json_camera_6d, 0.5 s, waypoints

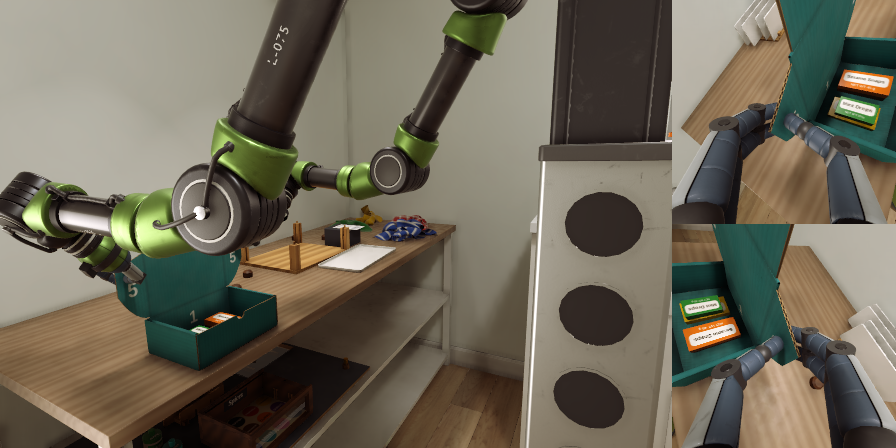R -251 48 1048, -74 67 -12, -54 -48 69, 1, tips 0 -9 145, 12 9 147, -12 9 147. L -405 100 796, -12 46 88, 94 34 -5, 0, tips 0 8 143, 12 -9 145, -12 -9 145. Base. Camera 407, -3 -98 -18
{"right": {"position": [-0.251, 0.048, 1.048], "rotation": [-0.403, -0.574, -0.713, -0.545, -0.476, 0.691], "gripper": 0.001, "thumb": [0.000, -0.009, 0.145], "index": [0.012, 0.009, 0.147], "middle": [-0.012, 0.009, 0.147]}, "left": {"position": [-0.405, 0.100, 0.796], "rotation": [0.324, -0.818, 0.475, 0.938, 0.344, -0.048], "gripper": 0.000, "thumb": [0.000, 0.008, 0.143], "index": [0.012, -0.009, 0.145], "middle": [-0.012, -0.009, 0.145]}, "base": [0.000, 0.000, 0.000]}

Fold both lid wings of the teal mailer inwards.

{"right": {"position": [-0.243, 0.049, 1.043], "rotation": [-0.466, -0.579, -0.669, -0.462, -0.486, 0.742], "gripper": 0.000, "thumb": [0.000, 0.006, 0.138], "index": [0.012, -0.002, 0.142], "middle": [-0.012, -0.003, 0.142]}, "left": {"position": [-0.398, 0.101, 0.792], "rotation": [0.256, -0.822, 0.509, 0.945, 0.324, 0.048], "gripper": 0.000, "thumb": [0.000, -0.001, 0.139], "index": [0.012, -0.001, 0.142], "middle": [-0.012, -0.001, 0.142]}, "base": [0.000, 0.000, 0.000]}
